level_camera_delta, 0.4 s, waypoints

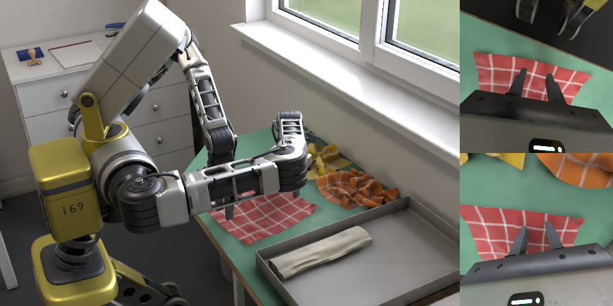R 120 847 1236, 0 100 0, 80 0 -60, 35. L -57 845 1150, 0 100 0, -54 0 84, 39. Base. Camera 875, -3 50 86, 100 5 0

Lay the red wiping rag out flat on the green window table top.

R487509524501533500503 L504510500500502500500 B500500500
